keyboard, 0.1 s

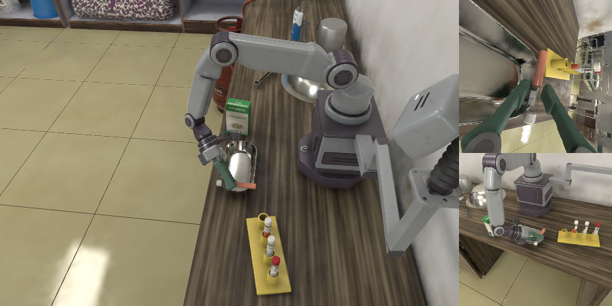R -11 765 595, 48 61 -63, -8 -68 -73, 22. Camera 1615, -2 73 68, 100 2 0

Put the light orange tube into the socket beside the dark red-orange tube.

> x12
